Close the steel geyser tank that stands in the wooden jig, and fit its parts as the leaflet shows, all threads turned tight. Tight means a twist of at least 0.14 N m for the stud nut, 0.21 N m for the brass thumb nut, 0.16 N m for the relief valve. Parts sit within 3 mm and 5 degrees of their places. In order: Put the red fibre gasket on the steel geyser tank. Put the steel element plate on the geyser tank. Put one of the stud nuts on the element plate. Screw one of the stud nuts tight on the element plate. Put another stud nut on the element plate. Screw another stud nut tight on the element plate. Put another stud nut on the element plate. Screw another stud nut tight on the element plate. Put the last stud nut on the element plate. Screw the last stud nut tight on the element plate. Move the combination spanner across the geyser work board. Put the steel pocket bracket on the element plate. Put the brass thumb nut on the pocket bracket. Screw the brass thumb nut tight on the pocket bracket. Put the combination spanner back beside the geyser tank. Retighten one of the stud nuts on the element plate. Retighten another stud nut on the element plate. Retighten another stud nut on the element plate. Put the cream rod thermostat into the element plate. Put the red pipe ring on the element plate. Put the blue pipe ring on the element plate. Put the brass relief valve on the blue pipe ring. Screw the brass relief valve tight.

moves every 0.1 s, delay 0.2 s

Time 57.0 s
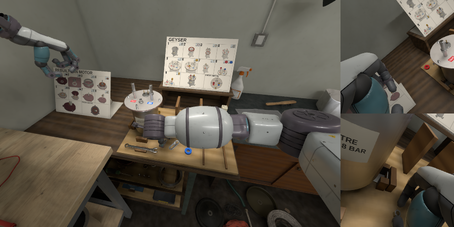C540 R496640358500600500548500588011t524536633i526580635m509555592e595568309 L397553372499600500462500407016t524467633i526417635m508445593e332539257 E511540

R500505500
R500500500
hold
hold
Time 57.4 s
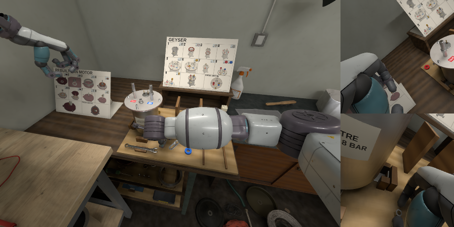C540 R496641358500600500548500588011t524536633i526580634m509555592e595568310 L397553372499600500462500407016t524467633i526417635m508445593e332539258 E511540

hold
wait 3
R499500499i500501501
hold
hold
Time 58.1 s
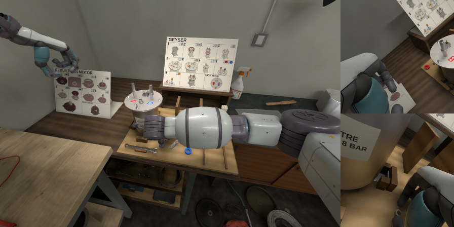C540 R496641358500600500548500588011t524536633i526580635m509555592e594568309 L397553372499600500462500407016t524467633i526417635m508445593e332539257 E511540

hold
Ri499500500
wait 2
Rt500503500i500496500
Rt500505500i501495500
Rt500504500i501495500
Ri501495500
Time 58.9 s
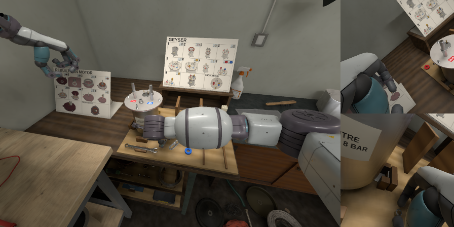C540 R496641358500600500548500588007t524539633i526578635m509555592e594568310 L397553372499600500462500407016t524467633i526417635m508445593e332539257 E511540

Rt500502500i500495500
Rt500502500i500495500
Rt500503500i501495500
R500501500t500500499i500499499
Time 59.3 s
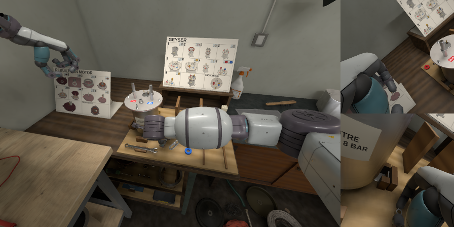C540 R496641358500600500548500588002t524541633i527572636m509555592e594568310 L397553372499600500462500407016t524467633i526417635m508445593e332539257 E511540

Rt501503498i501497498m500500498
Rt501505497i501495497m500499496
Rt501506497
Rt501507498i501494498m500500496
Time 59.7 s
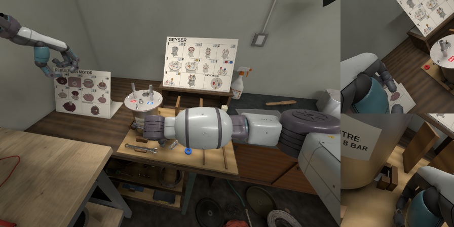C540 R496641358500600500548500588001t524542633i527571635m509555591e594568310 L397553372499600500462500407016t524467633i526417635m508445593e332539257 E511540

Rm500500496
Ri501494497m500500496
Rm500500496
R500494500
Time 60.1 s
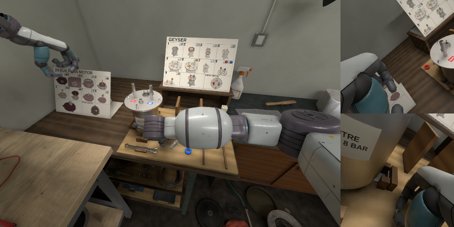C540 R496641358500600500548500588000t524543633i528571635m509554585e594568310 L397553372499600500462500407016t524467633i526417635m508445593e332539257 E511540

R500481500m500500496
R500467500
R499456499e499459508
R499449500m500501498e500452508
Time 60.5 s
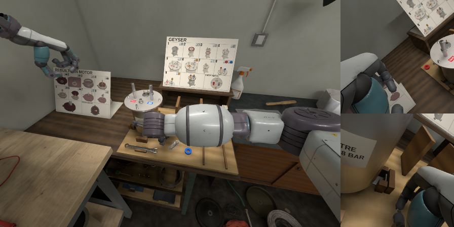C540 R496636358500600500548500588000t524543633i528571635m509554581e595566310 L397553372499600500462500407016t524467633i526417635m508445593e332539257 E511540

R499444501
R500445502
R499444506e499457502
R497448510500497499500e498449501
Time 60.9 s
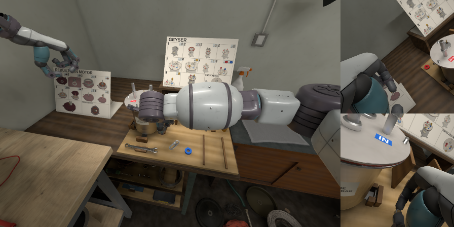C540 R496611358500600500548500588000t524543633i528571635m509555579e596547312 L397553372499600500462500407016t524467633i526417635m508445593e332539257 E511540

R494452515500491499500e499457499
R493460519499486500500
R493466525499483500500
R493473528500482500500
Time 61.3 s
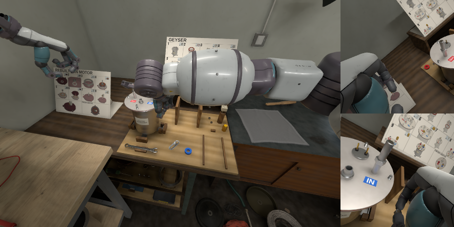C540 R494591364501600500538500593000t524543633i528571635m509555579e596530312 L397553372499600500462500407016t524467633i526417635m508445593e332539258 E511540

R492481527501482500500
R493487523501484501500
R494492518501485501500
R496498515500489501500
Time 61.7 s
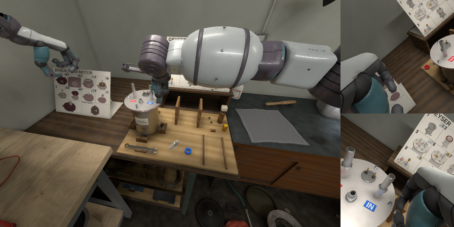C540 R491582374501600500516500599000t524543633i528571635m509555579e596526311 L397553372499600500462500407016t524467633i526417635m508445593e332539257 E511540

R496505514
R497507511
R498505505501499500500
hold
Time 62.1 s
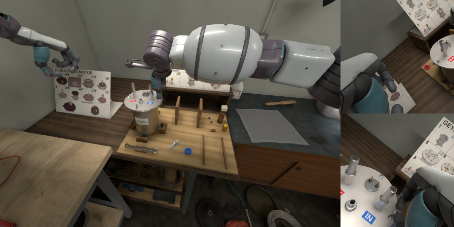C540 R489582380501600499503501600000t524543633i528571635m509555579e596527311 L397553372499600500462500407016t524467633i526417635m508445593e332539257 E511540

hold
hold
hold
hold
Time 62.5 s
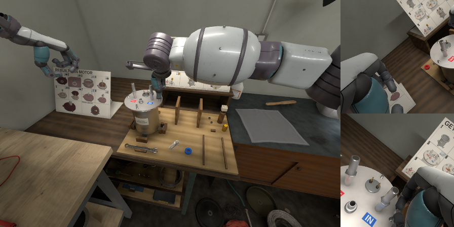C540 R489583381501600500503500600000t524543633i528571635m509555579e596527312 L397553372499600500462500407016t524467633i526417635m508445593e332539257 E511540

R500502500500501501500
R500504500
R500505500
R500505499
R500505499
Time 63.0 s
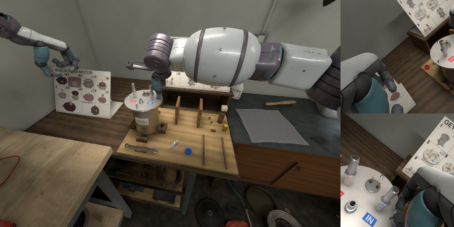C540 R489584381500600500503500600000t524543633i528571635m509555579e596528312 L397553372499600500462500407016t524467633i526417635m508445593e332539257 E511540

R501505499
R501505500
R500505500
R500505500
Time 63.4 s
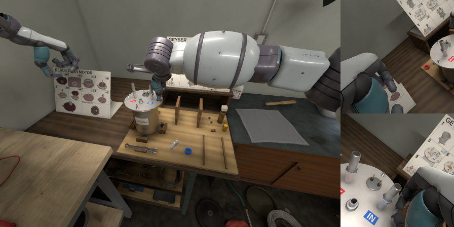C540 R489586380500600500503500600000t524543633i528571635m509555579e597529312 L397553372499600500462500407016t524467633i526417635m508445593e332539257 E511540

R500505500500501500500
R500506500
R500507500
R500499500
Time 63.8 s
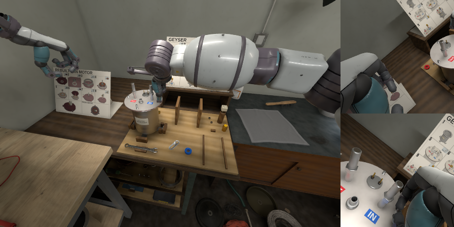C540 R489587381500600501504500600000t524543633i528571635m509555579e596530312 L397553372499600500462500407016t524467633i526417635m508445593e332539258 E511540

R500495501
hold
hold
hold
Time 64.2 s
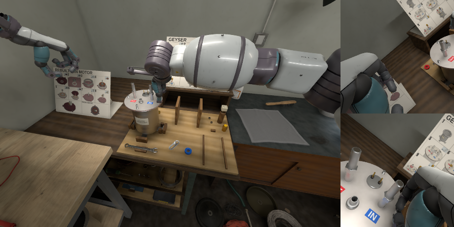C540 R489587380500600500504500600000t524543633i528570635m509555579e596530312 L397553372499600500462500407016t524467633i526417635m508445593e332539257 E511540

hold
hold
R501499499499499500500
R501499500
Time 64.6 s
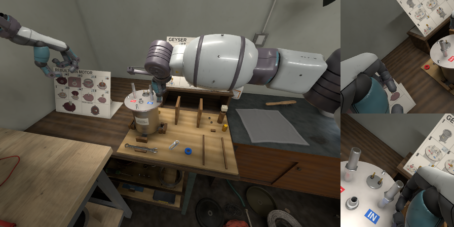C540 R489587381500600500504500600000t525544633i528571635m509555579e596530312 L397553372499600500462500407016t524467633i526417635m508445593e332539257 E511540

R501501500
R501503500t501505498i501493497m500501500
R501505500
R500500500
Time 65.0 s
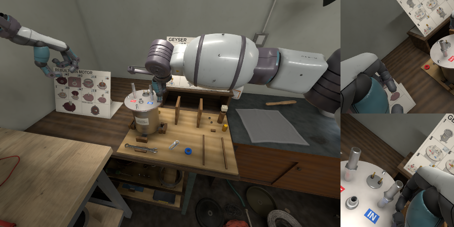C540 R489587381500600499504501600000t525544633i528571635m509555579e597530312 L397553372499600500462500407016t524467633i526417635m508445593e332539257 E511540

hold
hold
hold
hold
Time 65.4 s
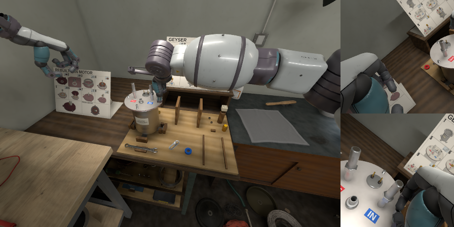C540 R489588381500600499504501600000t525544633i527570635m509556579e597530312 L397553372499600500462500407016t524467633i526417635m508445593e332539257 E511540

hold
Ri501495498
Rt500500499i500500499m500500502
Rt499495500i500505500m500500503
Rt498496500i502504500m500500503
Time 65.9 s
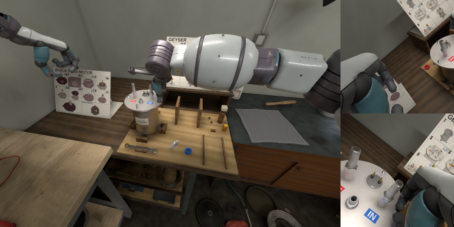C540 R489588381500600499504501600000t525544633i527571635m509556579e597530312 L397553372499600500462500407016t524467633i526417635m508445593e332539257 E511540

Rt494498500i506502500m500500503
Rt490503500i509497500m500500503
Rt490505500i509495500
Rt494506500i505495500m500500502
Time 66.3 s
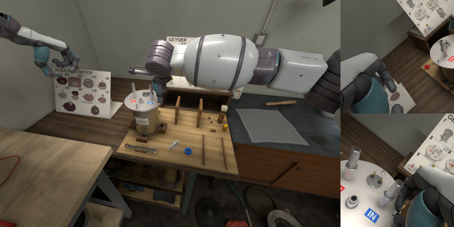C540 R489588381500600499504501600004t521540633i532574635m509556583e597530312 L397553372499600500462500407016t524467633i526417635m508445593e332539257 E511540

Rt500506500i500495499
Rt504507499i496494498
Rt505506499i495493498m500500501
Rt506504499i497495499
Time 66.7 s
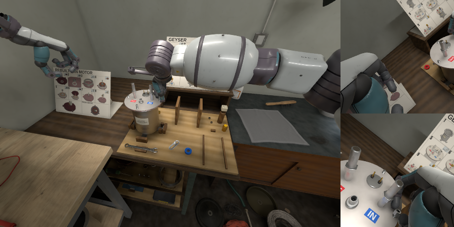C540 R489588381500600499504501600000t514548633i537567635m509556585e597530312 L397553372499600500462500407016t524467633i526417635m508445593e332539257 E511540

Rt506503499i497496498
Rt507503498i497497498m500500501
Rt508502498i496498498
Rt508501498i496499499
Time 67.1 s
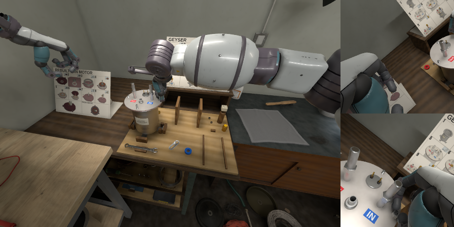C540 R490587381500600499504501600000t516548633i535566635m509556586e597530312 L397553372499600500462500407016t524467633i526417635m508445593e332539257 E511540

Rt509502498i496499499
Rt509502498i496499499
Rt509503498
Rt509503498
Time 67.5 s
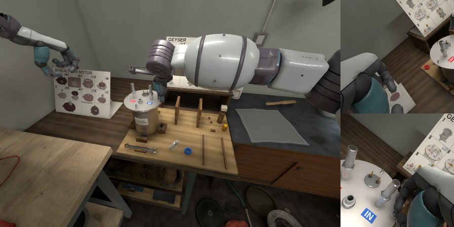C540 R490588381500600499504501600000t519546633i529566634m509556587e597530312 L397553372499600500462500407016t524467633i526417635m508445593e332539257 E511540

Rt506496501i499505501
Rt505492501i498508501
Rt504492502i500508501
Rt500496501i504504500
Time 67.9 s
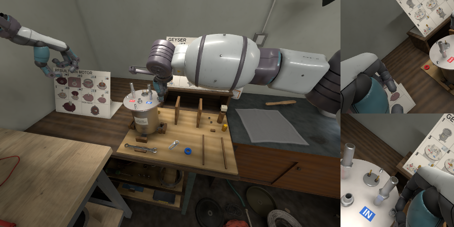C540 R490587381500600499504501600000t521545632i528569635m509556587e597530311 L397553372499600500462500407016t524467633i526417635m508445593e332539257 E511540

Rt495501501i508499500
Rt491506500i510495500
Rt492507500i507494500
Rt497507499i502495500
